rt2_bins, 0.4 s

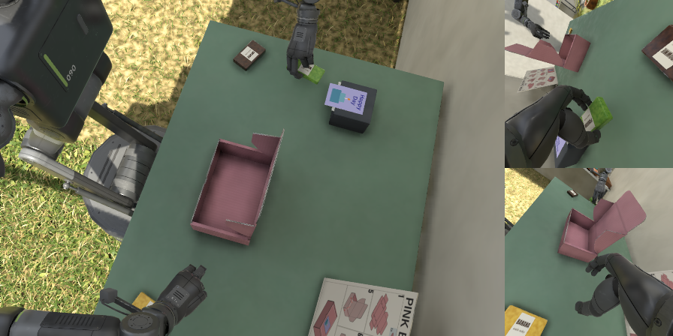R 413 -377 171, 0 0 -100, 33 94 0, 63, tips 15 8 125, 24 85 125, 6 86 125, -10 40 66, -21 39 60. L 518 344 75, 37 -8 -93, 21 98 0, 48, tips 15 -15 124, 24 -77 125, 6 -78 125, -10 -41 60, -22 -40 54. Base. Camera 544 -383 1153, -7 32 -94, 96 29 3

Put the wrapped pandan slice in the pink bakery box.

0 128 128 128 128 128 128 88 128 128 128 128 128 128 128 128 128 128 128 128 128 128 128 103 95 200 128 127 135 169 128 128 128 128 129 128 128 129 128 128 128 128 128 128 128 128 128 128
